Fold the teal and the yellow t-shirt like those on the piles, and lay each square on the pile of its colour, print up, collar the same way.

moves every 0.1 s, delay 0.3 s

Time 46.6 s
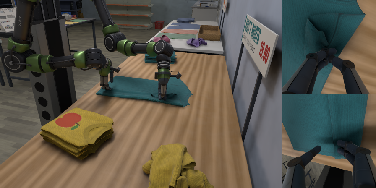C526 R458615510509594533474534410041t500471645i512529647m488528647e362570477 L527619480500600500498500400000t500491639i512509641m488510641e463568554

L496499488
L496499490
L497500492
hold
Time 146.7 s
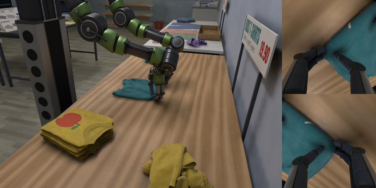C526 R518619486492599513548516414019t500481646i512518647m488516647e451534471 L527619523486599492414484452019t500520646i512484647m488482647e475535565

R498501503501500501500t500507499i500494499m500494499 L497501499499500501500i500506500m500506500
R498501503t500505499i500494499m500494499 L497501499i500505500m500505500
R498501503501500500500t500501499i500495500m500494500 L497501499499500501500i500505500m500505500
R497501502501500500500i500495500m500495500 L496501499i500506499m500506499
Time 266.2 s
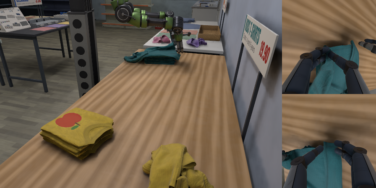C526 R570598626522596519497521402027t500477645i512522646m488521646e472533595 L565594667521589460490461408000t500504645i512493647m488490645e470535704

R499522507493501500500
R499519502
R499516501
R499509499
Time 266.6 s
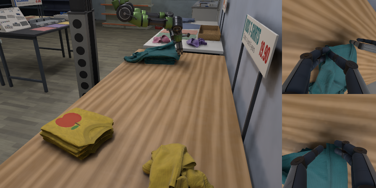C526 R570604629522597509495510401027t500477645i512522646m488521646e473532598 L565593670521587455490456411000t500504645i512493647m488490645e470535706

hold
hold
hold
hold
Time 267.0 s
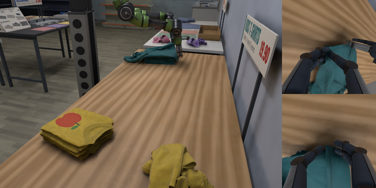C526 R570608630522597507495509400027t500477645i512522646m488521646e474531598 L565593670521587455490456411000t500504645i512493647m488490645e470535706

hold
R499500500498500500500
R499500501495500500500
R499500501491501500500
R498500501488501501500
R498501501487502501500
R498501501487502501500
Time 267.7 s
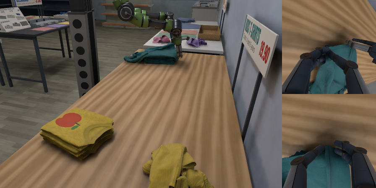C526 R570608629522598504495506400027t500477645i512522646m488521646e474531599 L565593670521587455490456411000t500504645i512493647m488490645e470535706

R498501501488501501500
R498501501490501500500
hold
hold
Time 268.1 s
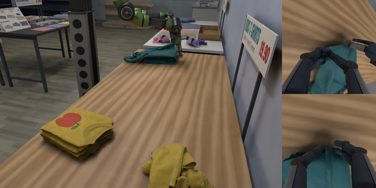C526 R570609629521597490493491401027t500477645i512522646m488521646e475531602 L565593670521587455490456411000t500504645i512493647m488490645e470535706

hold
hold
hold
hold
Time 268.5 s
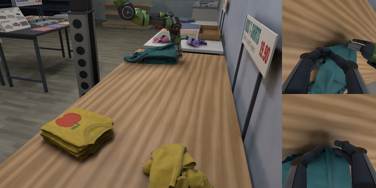C526 R570609630521596483492484402027t500477645i512522646m488521646e475531603 L565593670521587455490456411000t500504645i512493647m488490645e470535706

R498499499
hold
hold
R498499500
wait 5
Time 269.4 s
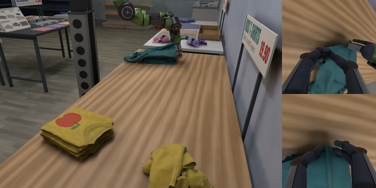C526 R569609630521596483493484402028t500477645i512522646m488522647e475531603 L565593670521587455490456411000t500504645i512493647m488490645e470535706

Rt500505500i500495500m500495500
hold
Rt500505500i500495500m500495500
Rt500505500i500495500m500494500
Rt500505500i500495500m500494500
Rt500505500i500495500m500494500
Rt500505500i500495500m500493499
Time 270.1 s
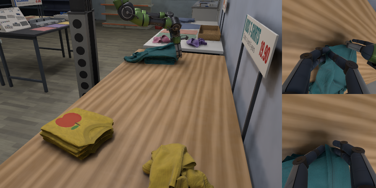C526 R569609629521596483493484402018t500482645i512517647m488518647e475531603 L565593670521587455490456411000t500504645i512493647m488490645e470535706

Rt500505500i500495500m500493499
Rt500505500i500495500m500493499
Rt500505500i500495500m500494500
Rt500505500i500495500m500494500
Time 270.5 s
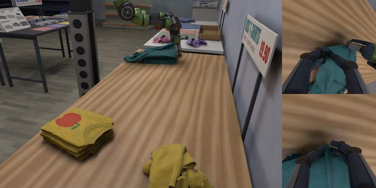C526 R569609629521596483493484402006t500488646i512511647m488512647e475531603 L565593670521587455490456411000t500504645i512493647m488490645e470535706

Rt500505500i500495500m500494500
Rt500506500i500494500m500492499
Rt500508496i500493497m500492496
Rt500522488i500482491m500481490
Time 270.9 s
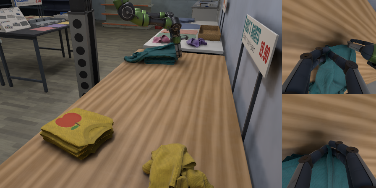C526 R569609629521596483493484402000t500493646i512507647m488508648e475531603 L565593670521587455490456411000t500504645i512493647m488490645e470535706

Rt500532478i500473484m500472484
Rt500535475i500471483m500469482
R498500500
R498500501
hold
R498499501
R498499501
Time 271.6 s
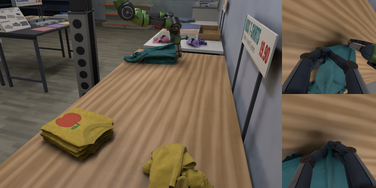C526 R569609630521596483493484402000t500495646i512504647m488506648e475531603 L565593670521587455490456411000t500504645i512493647m488490645e470535706

hold
hold
hold
hold
hold
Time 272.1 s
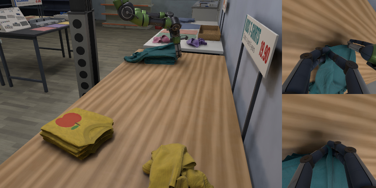C526 R569609630521596483493484402000t500495646i512504647m488506648e474531603 L565593670521587455490456411000t500504645i512493647m488490645e470535706

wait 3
R498494498503500500500 L499497501500500499500
R497488497507499499500 L499496503499500498500
R496479493512498498500 L499492505
R494472490517498496500 L498490507498500497500
R492467486519498494500 L497487508499499496500
R491464483520498493500 L496486508499499495500
R489463480520498492500 L496484507499499495500
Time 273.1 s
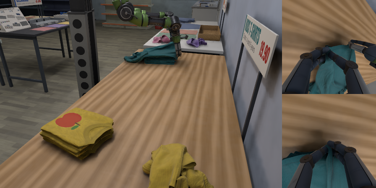C526 R568605629522597492494493400000t500495646i512504647m488506648e471533600 L565592671522586454489456411000t500504645i512493647m488490645e469535706

R487463476519498491500 L496484507499499495500
R484463474518498490500 L495483506499499494500
R482462473516498489500 L494481506499498493500
R480459475512499488500 L490476505499498491500
